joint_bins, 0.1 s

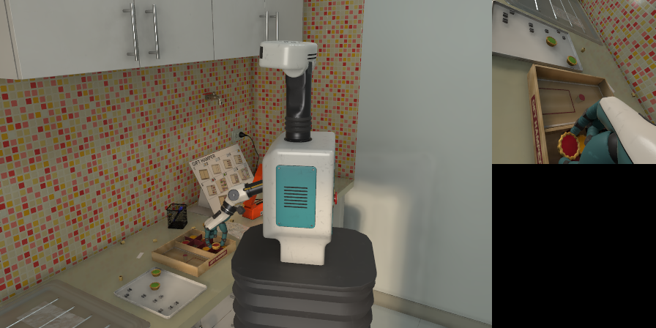R joints -23 64 99 80 -38 -32, 350 -464 56, 0 0 -100, 88 48 0, 20, tips 15 22 124, 15 69 125, 7 44 67, -10 41 60, -22 40 55. Torso joints 438. Base. Camera -94 1020 860, 20 -94 -29, -98 -20 -2

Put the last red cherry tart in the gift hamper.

131 123 125 126 125 124 13 128 128 128 128 128 128 128 128 128 128 128 128 128 128 128 128 128 128 128
